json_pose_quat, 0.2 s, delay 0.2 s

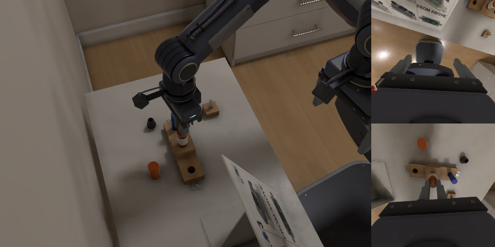R 563 -300 116, 0 0 -100, 0 -100 0, 16. L 376 -39 317, 0 0 -100, 0 -100 0, 110. Camera 815 228 951, -26 -52 -82, -87 49 -3
{"right": {"position": [0.563, -0.300, 0.116], "rotation": [0.000, -1.000, 0.001, 0.001], "gripper": 0.016}, "left": {"position": [0.376, -0.039, 0.317], "rotation": [0.001, -1.000, 0.000, 0.001], "gripper": 0.110}}

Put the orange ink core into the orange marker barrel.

{"right": {"position": [0.563, -0.301, 0.110], "gripper": 0.009}, "left": {"position": [0.375, -0.038, 0.317], "rotation": [0.000, -1.000, 0.000, 0.001]}}
